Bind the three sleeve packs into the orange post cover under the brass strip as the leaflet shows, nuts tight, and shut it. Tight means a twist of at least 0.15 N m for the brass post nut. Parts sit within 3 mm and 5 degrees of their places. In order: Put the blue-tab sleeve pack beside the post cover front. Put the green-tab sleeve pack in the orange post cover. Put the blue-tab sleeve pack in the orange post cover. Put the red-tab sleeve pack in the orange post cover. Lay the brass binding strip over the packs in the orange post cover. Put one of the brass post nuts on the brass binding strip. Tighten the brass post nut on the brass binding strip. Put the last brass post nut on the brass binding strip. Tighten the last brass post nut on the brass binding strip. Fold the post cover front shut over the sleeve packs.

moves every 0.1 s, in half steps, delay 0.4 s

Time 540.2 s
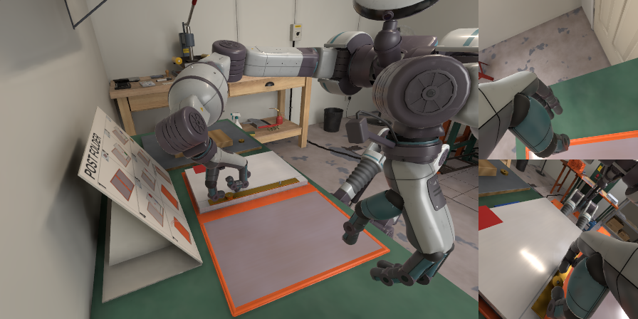C527 R490601392501600498568500573015t524533633i526584635m509554590e491522476 L549582323469590531445456571041t522472653i530412654m506411654e663529311

R500498504501388504500
R500498500500386504500
R498498501500386504500e493454545
R498498501499388503500
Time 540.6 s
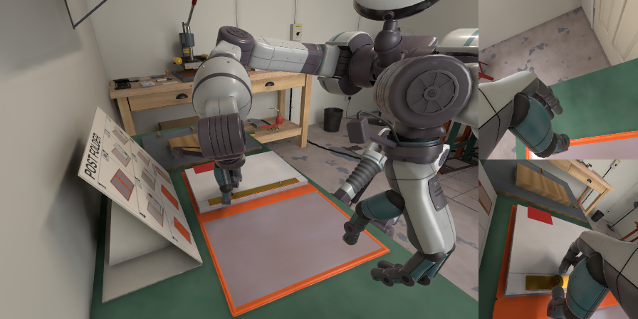C527 R490601393501600499494501600015t524534633i526583635m509555593e495512471 L549582322469590531445456571041t522472653i530412654m506411654e663529311

R498496501499388503500
R498498501496386501500
R498498501496386501500
R496500501496388501500
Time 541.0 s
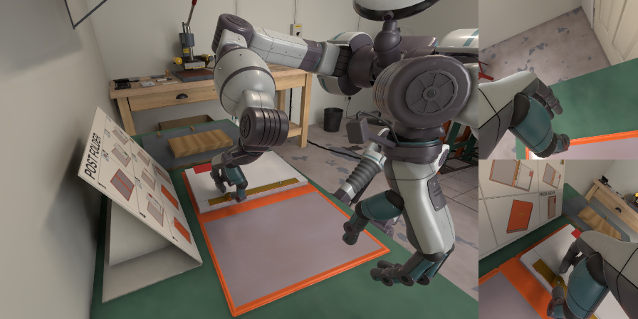C527 R489601393501600501423500564015t524534633i526583635m509555593e494503479 L549582322469590531445456571041t522472653i530412654m506411654e663529311

R498502501496388501500
R499504498496388500500e483510615
R499504498497392499500
R498502501496406500500
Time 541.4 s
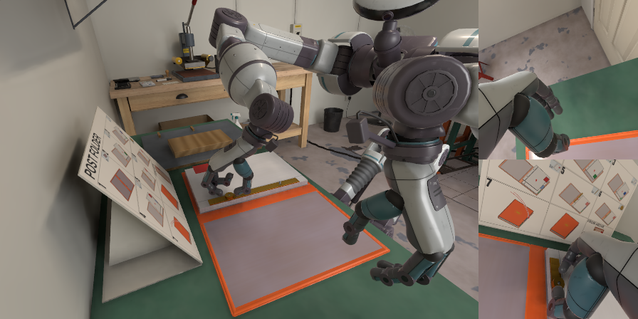C527 R489602393500600501401500488015t524534633i526583635m509555593e489500498 L549582323469590531445456571041t522472653i530412654m506411654e663529311

R498502501495422498500e498504558
R499504498497430497500
R499500496497448499500
hold
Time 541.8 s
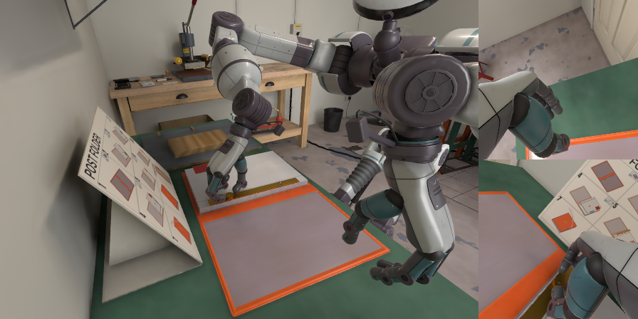C527 R488603393499600502436501423015t524534633i526583635m509555593e487502517 L549582323469590531445456571041t522472653i530412654m506411654e663529311

R500498500497494499500
hold
R500500500
Rt500503500i500496500
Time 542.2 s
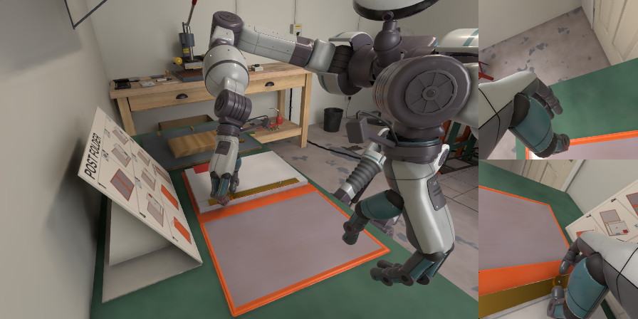C527 R488603393499600501467500406015t524534633i526583635m509555593e487501522 L549582323469590531445456571041t522472653i530412654m506411654e663529311

R498498501499502498500t500504500i500495500e498510505
R496498501499504498500i500495500e495522508
R496500501500504500500t499500500i501495500e493524511
R498500501500506500500t500497500i501495500e495520504
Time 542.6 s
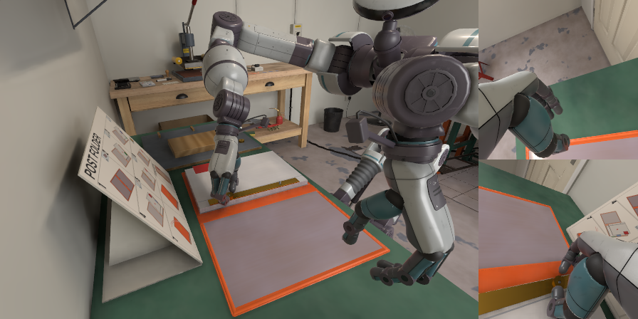C527 R488603393500600500467500405014t524534633i526582635m509555593e487501522 L549582323469590531445456571041t522472653i530412654m506411654e663529311

R500500500500508500500t500497500i501495500e498508501
R502500499500514500500t500498500i500495500
R503500501500522500500t500503499i500498499
R503502503500542500500t500504499i500497498m500500498e492534495
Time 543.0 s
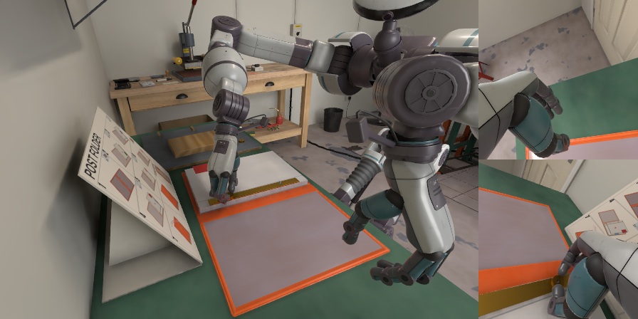C527 R488603393500600500464500407009t524536633i527575635m509555593e486505524 L549582323469590531445456571041t522472653i530412654m506411654e663529311

R501502504500568500500t500505499i501496498m500500497
R501502504500588500500t500504499i501495498m500499497
R503502503502596499500t500505499i501493497m500499497
R505502502503598501500m500500498
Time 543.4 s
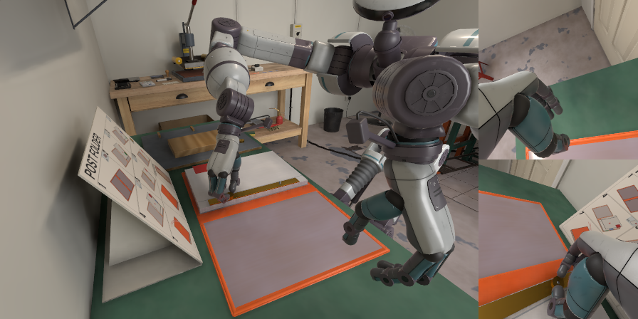C527 R488603393500600500448500414008t524536633i527574636m509555592e485508523 L549582322469590531445456571041t522472653i530412654m506411654e663529311

R506502500503598501500t501506498i502492497m500500498e511496396
R506504500503598501500
R506504500504598500500t501507497i501491496m500500499e521494390
R506504498504596500500t501508497i501491496m500500499
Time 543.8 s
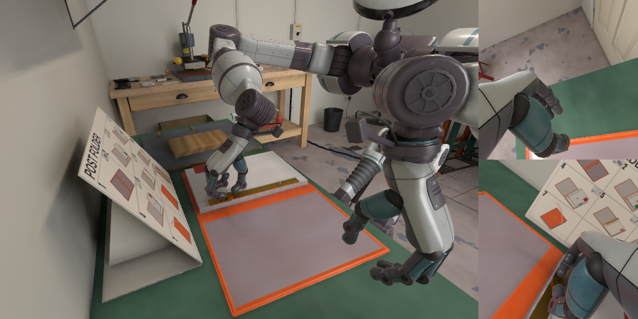C527 R488603394501600499406501465007t524537633i527574636m509554588e485511511 L549582323469590531445456571041t522472653i530412654m506411654e663528311

R507504495504596500500e525510406
R507504495504588499500t502509496i502490495m500500499e526494416 Le500498500
R505504496504570499500e529480428
R503504497503556501500e523484447
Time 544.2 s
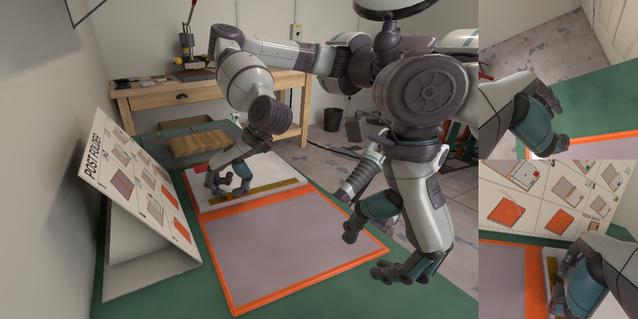C527 R489603394500600499406501534007t524537633i527574636m509554587e488511491 L549582323469590531445456571041t522472653i530412654m506411654e663529311

R502504495502552499500t501511495i502488494m500500498e522482456
R502504495502552499500e521486458
R502504495502552499500
R500504496502552499500t502512495i503487494e507516474
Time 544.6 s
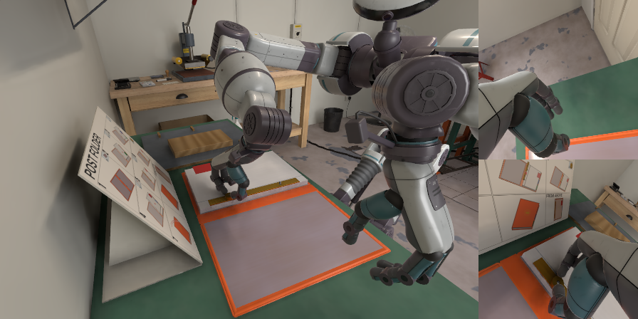C527 R490602394500600499436500577007t524537633i527574636m509554586e493509478 L549582323469590531445456571041t522472653i530412654m506411654e663529311

R500504496501552497500
R500504496499552498500t502513494i502486492m500501499
R499506496499552498500
R499506496500550500500t502514494i503485492m500500499
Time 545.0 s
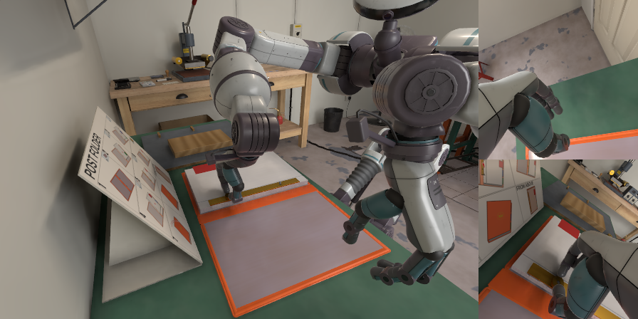C527 R490602394500600500469500595007t524537633i527574636m509554584e495509471 L549582323469590531445456571041t522472653i530412654m506411654e663528311

R499504496502552499500e501516491
R499506496501552497500t503516493i503484491m500500499
R494506496499552498500
R495506498499552498500t502516492i501483490m500500499
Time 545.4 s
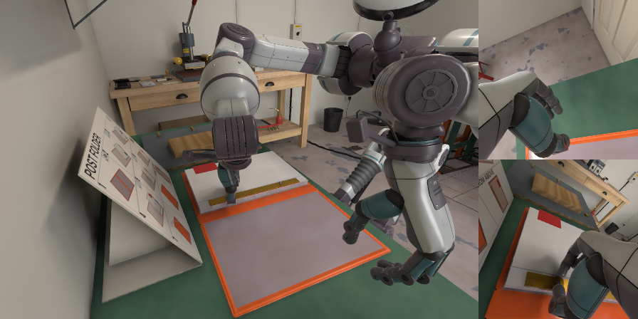C527 R490602393499600500505500600007t524537633i527574636m509555583e495513470 L549582323469590531445456571041t522472653i530412654m506411654e663528311

R497506497499552498500
R497504497500552500500t503518492i504482490m500500499
R497504497500552500500e491508516
R495504498499552498500
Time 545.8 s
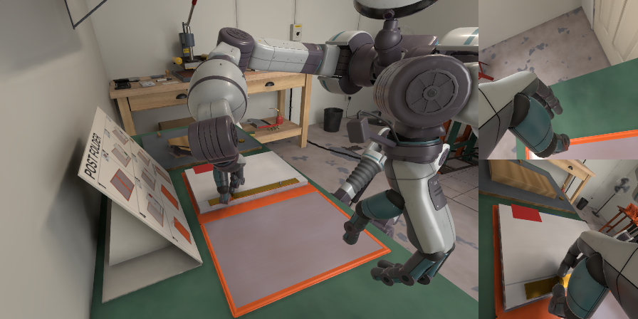C527 R490602393500600500541500591007t524537633i526574636m509555583e494516470 L549582323469590531445456571041t522472653i530412654m506411654e663528311

R494506500499552498500t503519490i499481488m500500499
R494506500499554498500
R496504500497554499500t504520490i499480488m500501498
R497504497497552499500
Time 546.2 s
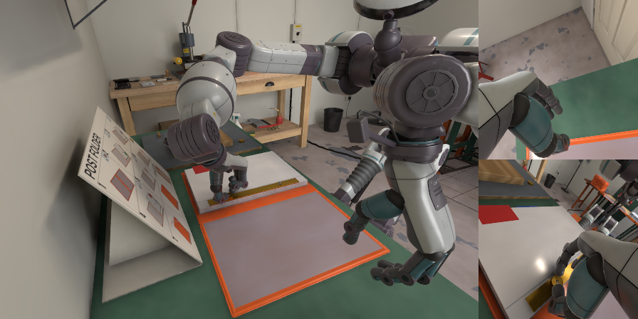C527 R491602392499600501571500570007t524537634i534573636m509555582e493518473 L549583323469590531445456571041t522472653i530412654m506411654e663529311

R495504498499552498500t505522489
R495504498499546498500i504478487m500500499
R496504500497532499500
R496504500497522499500
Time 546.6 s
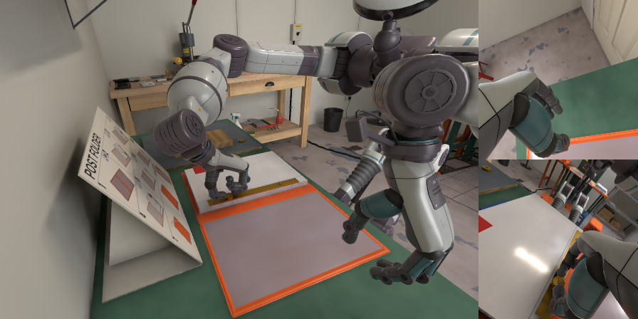C527 R490602392499600500592501539008t523537633i527574636m509556580e490520480 L549582323469590531445456571041t522472653i530412654m506411654e663528311

R497504499499518498500
R496504500499518498500
R496504500500520500500
R496504500498520501500
